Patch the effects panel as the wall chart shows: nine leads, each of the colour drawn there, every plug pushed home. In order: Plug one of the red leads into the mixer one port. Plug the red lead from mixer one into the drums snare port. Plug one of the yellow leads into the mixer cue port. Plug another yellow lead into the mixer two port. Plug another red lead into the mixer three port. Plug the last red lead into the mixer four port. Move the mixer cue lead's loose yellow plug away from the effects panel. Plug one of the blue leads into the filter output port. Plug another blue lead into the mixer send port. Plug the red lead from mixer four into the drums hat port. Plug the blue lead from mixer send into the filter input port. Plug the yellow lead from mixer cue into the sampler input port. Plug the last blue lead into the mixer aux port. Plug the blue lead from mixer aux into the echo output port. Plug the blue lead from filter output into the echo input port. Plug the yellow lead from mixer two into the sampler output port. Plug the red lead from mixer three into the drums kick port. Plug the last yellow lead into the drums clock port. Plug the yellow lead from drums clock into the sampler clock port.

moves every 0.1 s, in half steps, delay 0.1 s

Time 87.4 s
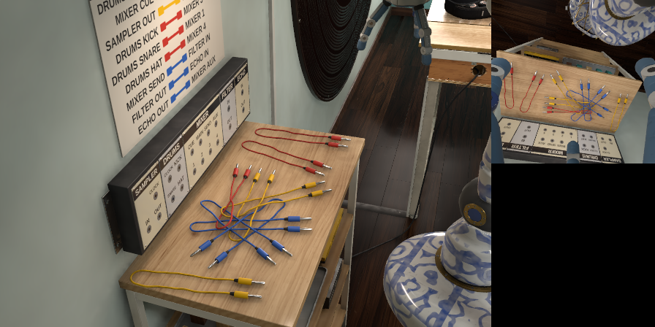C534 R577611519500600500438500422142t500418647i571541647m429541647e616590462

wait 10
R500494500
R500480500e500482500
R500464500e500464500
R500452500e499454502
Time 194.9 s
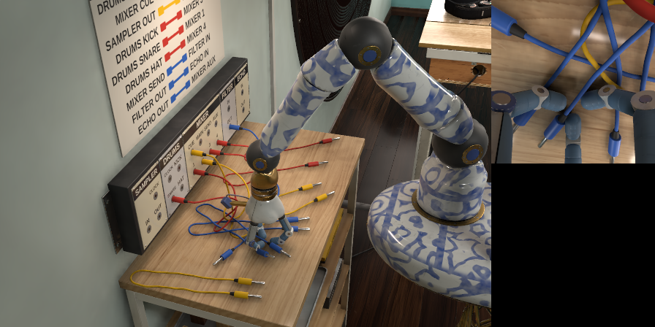C534 R501725496499600499565501576019t500483632i516509633m485509633e551598489

Rt500497502
Rt500504501i495497500m504497500
R503498499
R503496499t500505500i495497499m504498500
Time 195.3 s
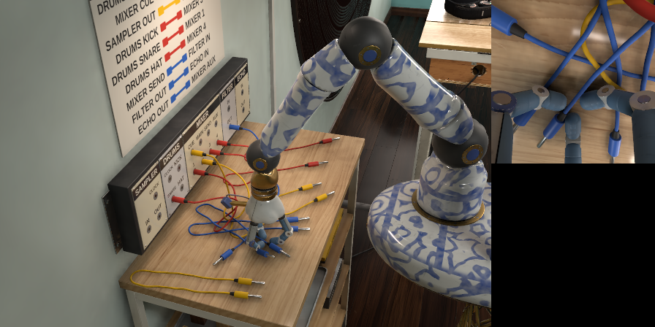C534 R501725496499600499565501576015t500485632i514508633m486508633e551598489

Rt500504500i495497499m505498500
Rt500505500i495497500m505498500
Rm505497500
Rt500505499i495497499m505496499
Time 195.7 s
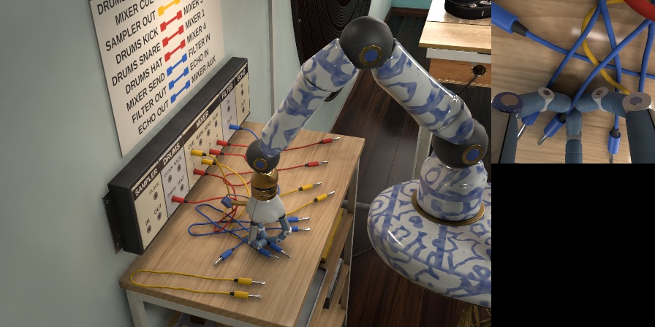C534 R501724496500600499565501576006t500489634i510505634m491506634e551598489

R500498500t500501499i498499498m505496499
R500496500m506495498
R500490500m506495498
R500482500m506495498e511490504
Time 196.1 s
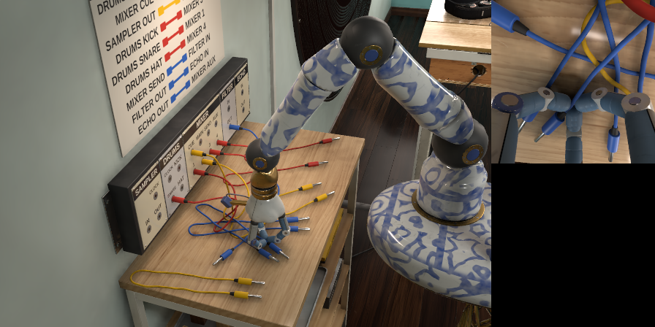C534 R501724496500600499565500576004t500488634i509506634m494504635e551598489

R501468498t500504497i496497497m504497496e519482504
R500462500t500506496i494496496m505496494e521480503
R500466500e519484499
R500478500m505496495e513492501
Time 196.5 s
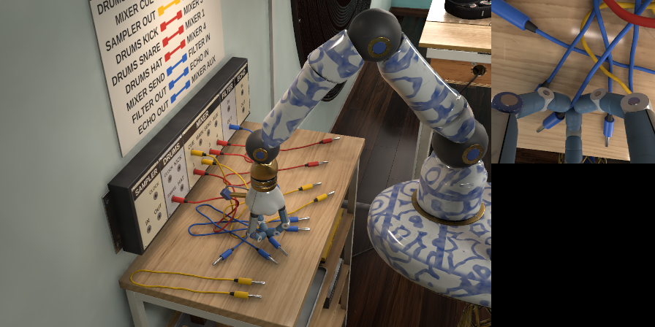C534 R501717496500600500565500576002t500489633i508505633m495504634e555594489

Re506496501
hold
hold
hold
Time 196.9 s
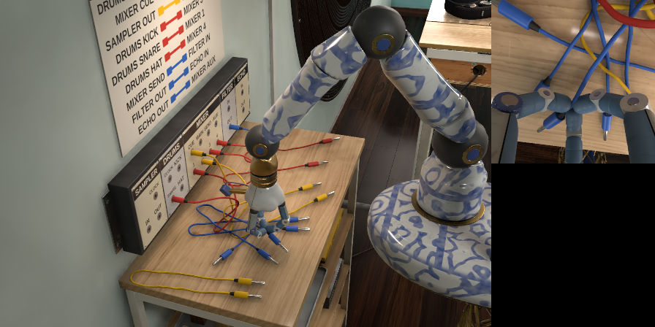C534 R501715496500600500565500576002t500489633i507505633m495504634e557593490

hold
hold
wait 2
R502492501
R503482502500496500500
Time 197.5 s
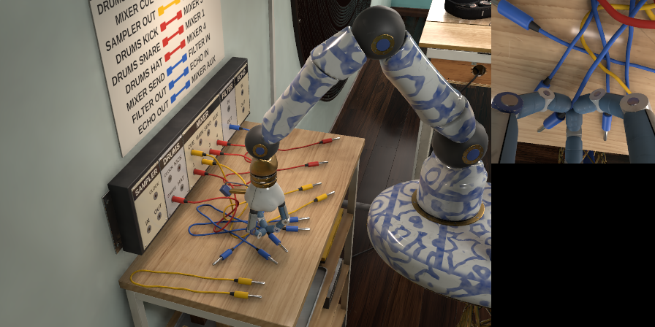C534 R501715496500600500565500576002t500489633i507505633m495504634e556593490

R507466508500480500500
R511456518499462497500
R514452531498438496500t500505497
R516456544497418494500t500506497i494496496m506495495
